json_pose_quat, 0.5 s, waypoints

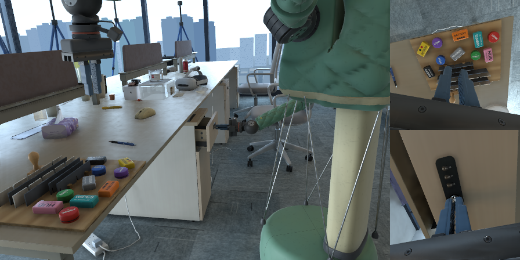R 679 -121 605, 87 49 0, 0 0 -100, 4. L 267 913 1033, 7 -1 -100, -7 100 -1, 14. Base. Camera -412 1295 1140, 64 -71 -29, -75 -66 -5
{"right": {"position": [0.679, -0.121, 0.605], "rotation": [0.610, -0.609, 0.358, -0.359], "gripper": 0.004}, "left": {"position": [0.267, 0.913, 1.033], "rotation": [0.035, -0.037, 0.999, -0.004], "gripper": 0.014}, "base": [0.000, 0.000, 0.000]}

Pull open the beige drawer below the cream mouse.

{"right": {"position": [0.500, -0.222, 0.605], "rotation": [0.610, -0.609, 0.358, -0.358], "gripper": 0.000}, "left": {"position": [0.359, 0.959, 0.924], "rotation": [0.015, 0.262, 0.965, -0.007]}}
